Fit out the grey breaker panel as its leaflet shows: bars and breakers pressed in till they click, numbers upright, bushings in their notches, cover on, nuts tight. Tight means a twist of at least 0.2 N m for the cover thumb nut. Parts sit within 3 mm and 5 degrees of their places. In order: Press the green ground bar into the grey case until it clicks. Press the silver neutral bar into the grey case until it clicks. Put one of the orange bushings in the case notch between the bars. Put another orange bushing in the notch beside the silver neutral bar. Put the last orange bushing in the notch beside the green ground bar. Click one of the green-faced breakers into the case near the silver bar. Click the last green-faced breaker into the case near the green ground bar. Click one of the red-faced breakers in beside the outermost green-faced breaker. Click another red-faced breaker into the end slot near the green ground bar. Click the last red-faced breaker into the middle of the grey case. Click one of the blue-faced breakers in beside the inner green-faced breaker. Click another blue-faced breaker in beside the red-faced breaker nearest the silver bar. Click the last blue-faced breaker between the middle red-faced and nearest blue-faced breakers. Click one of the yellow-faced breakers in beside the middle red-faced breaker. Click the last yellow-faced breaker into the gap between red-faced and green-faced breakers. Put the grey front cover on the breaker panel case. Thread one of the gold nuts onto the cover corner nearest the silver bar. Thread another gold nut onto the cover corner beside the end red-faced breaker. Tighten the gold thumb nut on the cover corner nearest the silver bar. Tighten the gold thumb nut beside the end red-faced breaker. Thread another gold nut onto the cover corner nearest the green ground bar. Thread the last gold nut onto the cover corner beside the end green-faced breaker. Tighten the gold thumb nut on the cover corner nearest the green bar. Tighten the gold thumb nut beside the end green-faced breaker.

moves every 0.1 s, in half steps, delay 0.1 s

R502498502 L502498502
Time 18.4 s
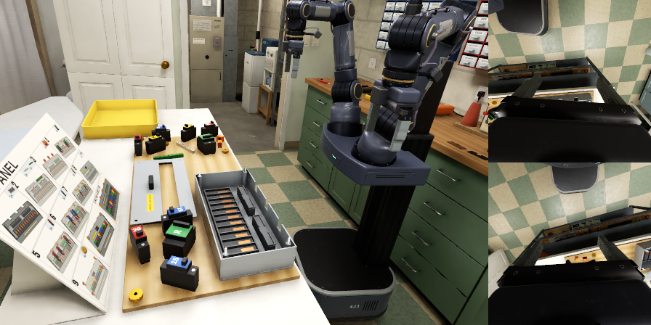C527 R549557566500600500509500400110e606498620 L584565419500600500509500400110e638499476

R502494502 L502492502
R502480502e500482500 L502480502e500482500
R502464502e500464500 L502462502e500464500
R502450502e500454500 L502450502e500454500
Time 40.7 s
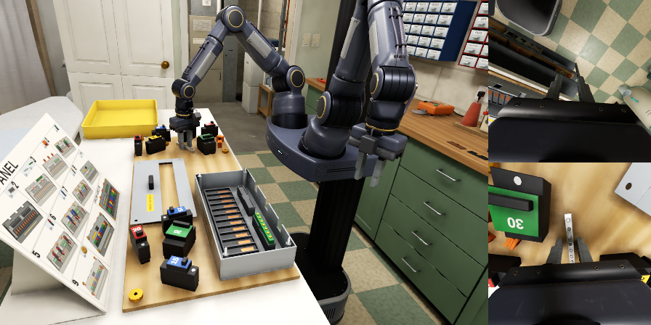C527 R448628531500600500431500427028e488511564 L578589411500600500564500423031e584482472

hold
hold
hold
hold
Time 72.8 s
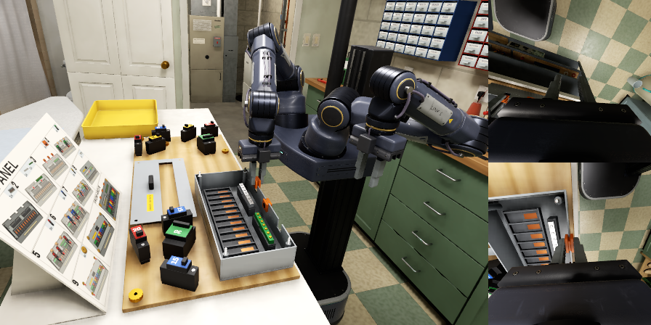C527 R514613443500600500596500528015e516522515 L578589411500600500550500414033e645563432

R500508502
R500520502
R500526502
R500522502500500500510
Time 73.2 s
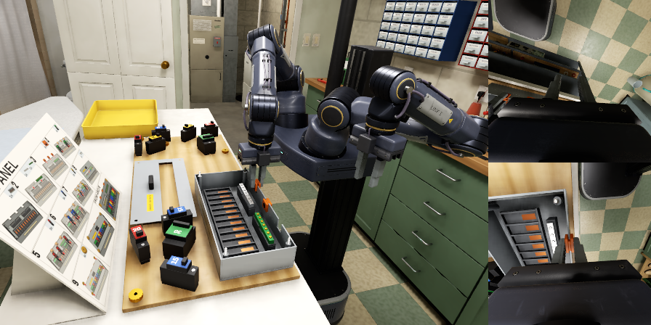C527 R514616443500600500596500528015e516523515 L578589411500600500550500414033e645563432

R500514502
hold
hold
hold
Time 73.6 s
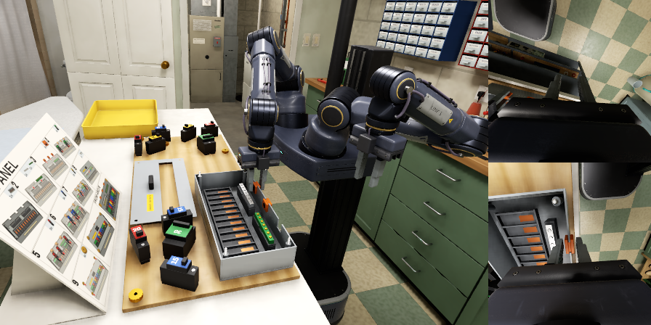C527 R514618443500600500596500528025e516525514 L578589411500600500550500414033e645563432

hold
R502492502
R502466502
R501436506500502500500
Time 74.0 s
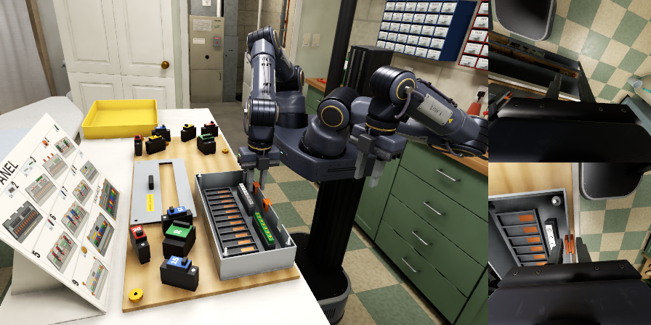C527 R514618443500600500596500528025e516525514 L577589411500600500550500414033e645563432

R495426533500510500500
R490436564500518500504 L499500506500502500500
R484452594500528500500 L482500529500512500500e497490496
R484470608500534500509 L462502552500522500500e495466495
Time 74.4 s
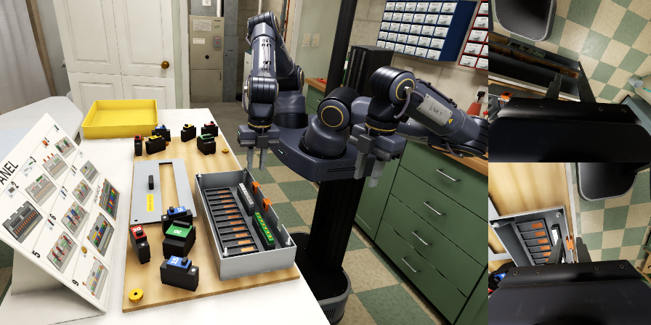C527 R513604452500600500598500520025e516514522 L577589411500600500549500413033e645563432

R480480620500536500500 L443504574500532500500e486442488
R481486622500536498512 L434508583500536500500e469448470
R481488624502538498500 L425508593500540500500e449460445
R481490626502540500504 L420508597500542502500
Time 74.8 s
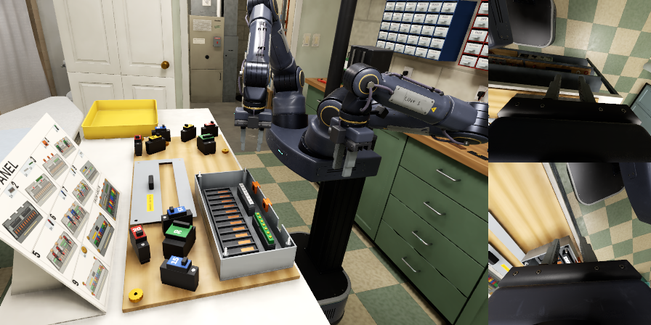C527 R510600477500600499600500493039e515500540 L565591427500600500527500404033e641554429

R481490626502540500500 L420508597500542502500
R481490626500538500505 L422508597502542500500
R481490624500538500500 L422508597502542500500
R479490627502540500505 L420508599500544502500
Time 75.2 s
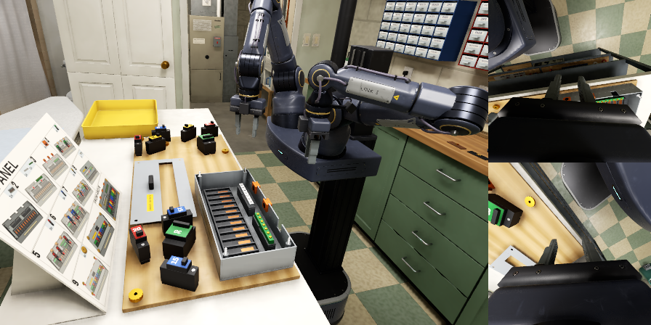C527 R506598503500600499594500465048e517490560 L549593447501600500497500400033e622543414

R481490624502538500500 L420508599500544502500
R482488622502536500505 L424506595502542502500e344400514
R485490610502532500500 L430506586502538502500e372388548
R487492597500530500500 L439504578502534502500e395398565
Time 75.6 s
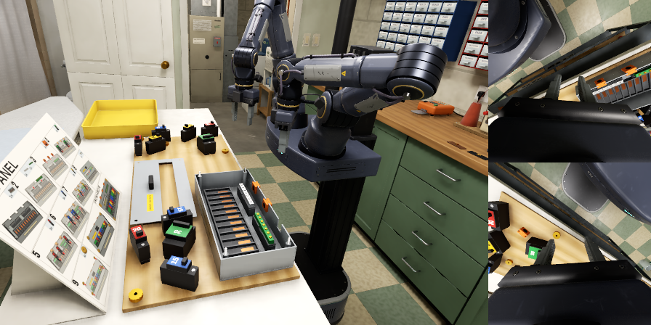C527 R502596526500600499582500443058e524485580 L534595465501600499470500405033e587523410

R486492591500528500500 L440504572500530502500e392438549
R486492591502528500500 L440504572501530504500e375498519
R486492593502530500500 L439506574502532502500e364528509
R485490601502532500500 L435506579502536500500e359536520
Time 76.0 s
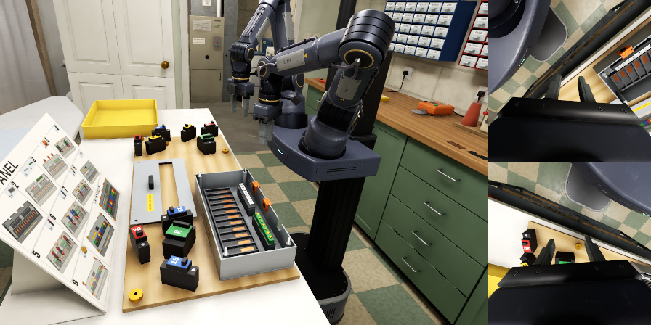C527 R499595548500600499566499425058e532484595 L520596482500600500446500416033e563511420

R484490616502534500500 L429508590500540502500e354538539
R483490624500538500500 L424508597500542502500e361540556
R481490626500540502500 L422508597500542502500e373542568
R481490624502538502500 L424508595500542502500e392542573
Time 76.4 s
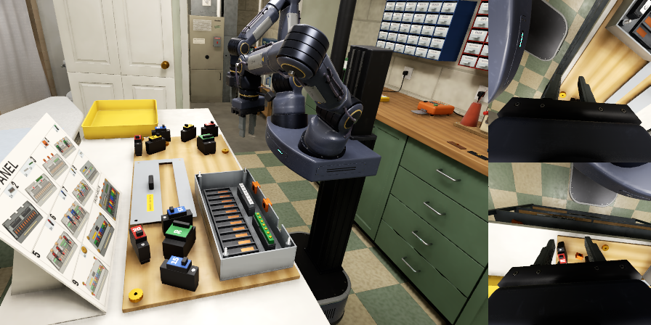C527 R496593573500600498544499410058e544486609 L505598501501600500424501435033e533519428

R481488624502538500500 L424508595500542502500e403542580
R481488624502538500500 L422508595500542502500e414544584
R481488622502538500500 L421508593500544502500e425542589
R483490610502534500500 L421514593502544502500e435542591
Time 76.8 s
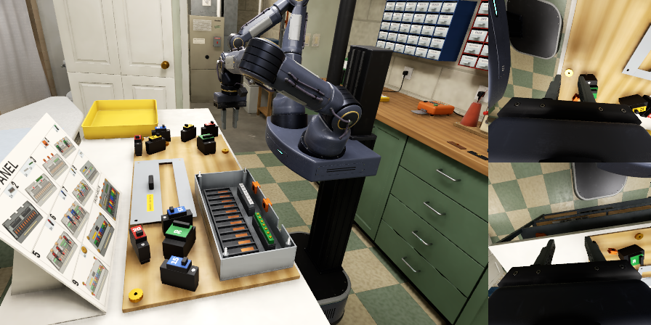C527 R492591598500600499517499402058e555488614 L489600522501600500408500461033e512528445

R486490591502528500500 L423520591502542502500e444544594
R491494558504518499500 L432532581500536502500e455548588
R496496525 L438546572500532502500
L455558551502524502500
